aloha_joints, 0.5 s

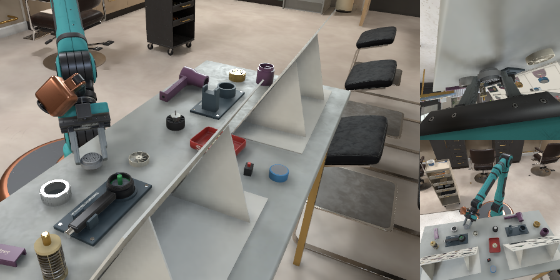R joints 59 -18 134 0 14 1, 344 -464 32, 40 -66 -63, 86 52 0, 47. Camera 726 -1110 537, -14 83 -54, 98 19 4
[1.022, -0.322, 2.337, -0.006, 0.237, 0.009, 0.43]

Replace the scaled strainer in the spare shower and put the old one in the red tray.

[0.981, -0.246, 2.155, 0.019, 0.345, -0.023, 0.34]
